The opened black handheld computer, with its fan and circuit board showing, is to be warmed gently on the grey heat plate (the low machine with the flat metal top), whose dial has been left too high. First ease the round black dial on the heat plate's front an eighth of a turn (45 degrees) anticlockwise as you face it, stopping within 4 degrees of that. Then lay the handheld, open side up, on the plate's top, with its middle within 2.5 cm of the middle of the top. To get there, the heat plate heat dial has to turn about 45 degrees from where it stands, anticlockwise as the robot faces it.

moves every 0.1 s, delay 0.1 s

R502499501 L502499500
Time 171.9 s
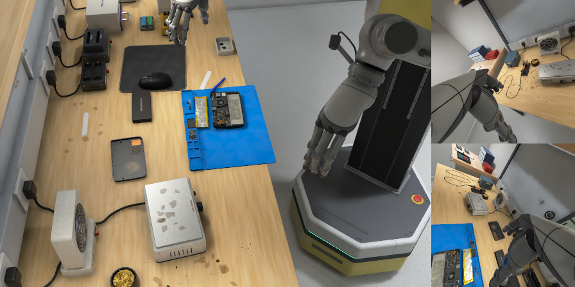C547 R481675525500600500439500421104t509490633i525612635m507613635r489613631e538579606 L552665408500600500561500579104t509510633i525388635m506387635r489387631e651625401

L502498500
Re495498497 L502495500e499497500
R501499500e493496496 L501491500e498494500
Re491493495 L501488500e498490500
Re490492495 L502486501e499487500
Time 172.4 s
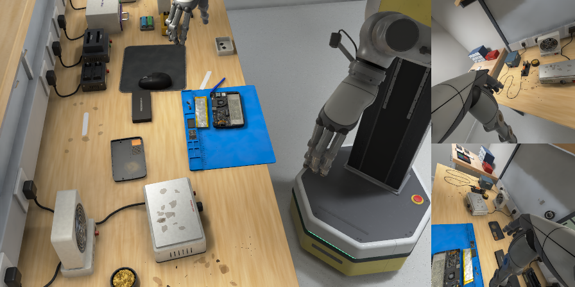C547 R481675525500600500439500421104t509490633i525612635m507613635r489613631e536577606 L552663408500600500561500579104t509510633i525388635m506387635r489387631e651622401

Re488490495 L502483501e499484500
R502500501e487489495 L502481500e499482500
R502500501e486488494 L501479500e498481500
Re486488493 L501478500e498480500
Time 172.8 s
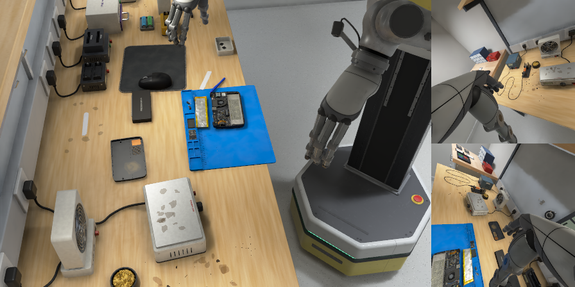C547 R481675525500600500439500421104t509490633i525612635m507613635r489613631e532572604 L552656408500600500561500579104t509510633i525388635m506387635r489387631e651615401

Re486488493 L502478501e498480500
Re486488493 L502478500e499480500
R502498501e487489494 L502479500e499482500
Re488491494 L502482500e498484500
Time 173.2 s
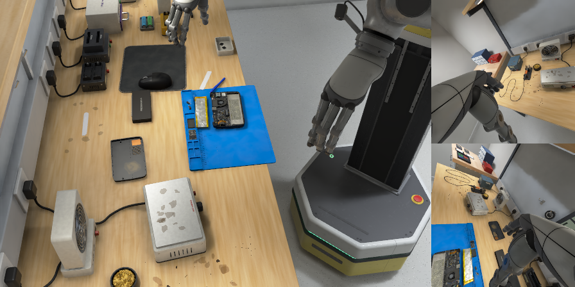C547 R481675525500600500439500421104t509490633i525612635m507613635r489613631e528568602 L552648408500600500561500579104t509510633i525388635m506387635r489387631e651608401

Re490493495 L502485501e498486500
R502498500e491495495 L502487501e498488500
Re493497496 L502490500e498492500
L502493500
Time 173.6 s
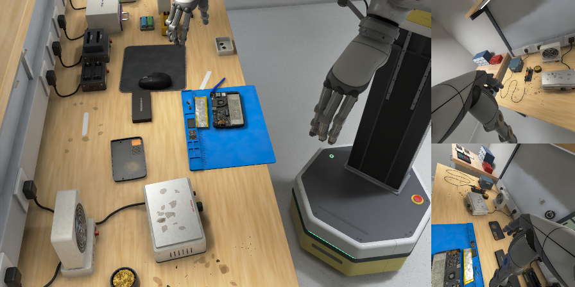C547 R481675525500600500439500421104t509490633i525612635m507613635r489613631e524564601 L552641408500600500561500579104t509510633i525388635m506387635r489387631e651601401

R501498501
hold
hold
R502498501
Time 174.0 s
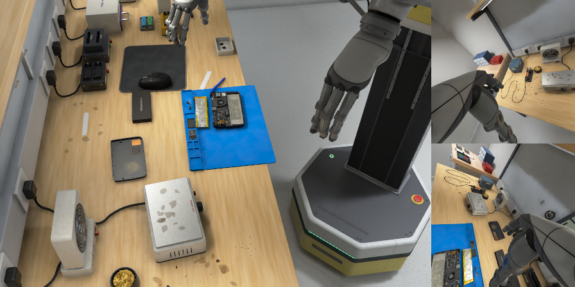C547 R481675525500600500439500421104t509490633i525612635m507613635r489613631e524564601 L552640408500600500561500579104t509510633i525388635m506387635r489387631e651600401

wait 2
Ri498500500m499486499r500495501
Ri495500500m498458489r499471498
Ri493500500m499440463r499437474
Ri494500499m501451449r501438447
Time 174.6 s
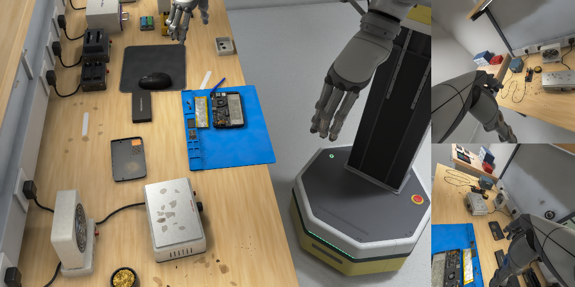C547 R481675525500600500439500421085t509490633i520612635m505570623r484580628e524564601 L552640408500600500561500579104t509510633i525388635m506387635r489387631e651600401

Rm502476458r505465447
Rm501495479
Rr499498491
Rr500499495
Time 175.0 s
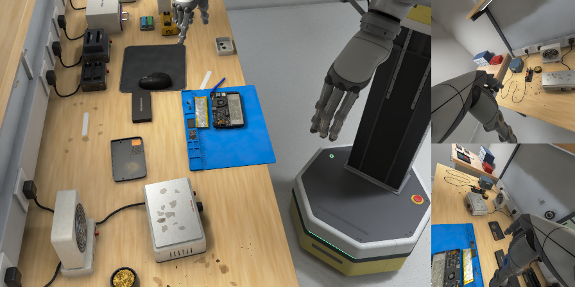C547 R481675525500600500439500421071t509490633i517608636m507547581r489544576e524564601 L552640408500600500561500579104t509510633i525388635m506387635r489387631e651600401

hold
R501499500499500501500
R499500500498499502500
R497501499497497503500r500500499
